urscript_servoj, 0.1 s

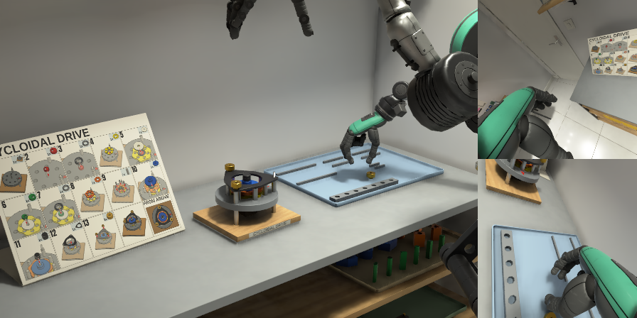R joints -44 27 54 113 66 -59 -27, 237 -555 877, 1 -1 -100, 99 -11 2, 33, tips 15 23 124, 24 71 125, 6 71 125, -10 40 66, -21 39 60. L joints 98 27 -38 79 52 -115 30, 540 188 1366, 0 0 -100, -100 0 0, 96, tips 15 12 123, 21 -106 124, 4 -106 125, -13 -107 122, -28 -104 102. Torso joints 330. Base. Camera 624 1385 1572, -2 -94 -34, -100 3 0
servoj([-0.7662, 0.4653, 0.9356, 1.9636, 1.1537, -1.0291, -0.4738]) # right
rq_move(168) # right
set_thumb([0.015, 0.023, 0.124]) # right
set_index([0.024, 0.071, 0.125]) # right
set_middle([0.006, 0.071, 0.125]) # right
set_ring([-0.010, 0.040, 0.066]) # right
set_little([-0.021, 0.039, 0.060]) # right
servoj([1.7052, 0.4699, -0.6691, 1.3863, 0.9037, -2.0077, 0.5287]) # left
rq_move(0) # left
set_thumb([0.015, 0.012, 0.123]) # left
set_index([0.021, -0.106, 0.124]) # left
set_middle([0.004, -0.106, 0.125]) # left
set_ring([-0.013, -0.107, 0.122]) # left
set_little([-0.028, -0.104, 0.102]) # left
set_torso([0.330])
set_base([0.000, 0.000, 0.0000])

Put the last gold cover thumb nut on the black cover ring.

servoj([-0.7865, 0.4802, 0.9733, 1.8245, 1.3238, -1.0435, -0.7431]) # right
rq_move(167) # right
set_index([0.023, 0.071, 0.125]) # right
set_base([0.000, 0.000, -0.0005])
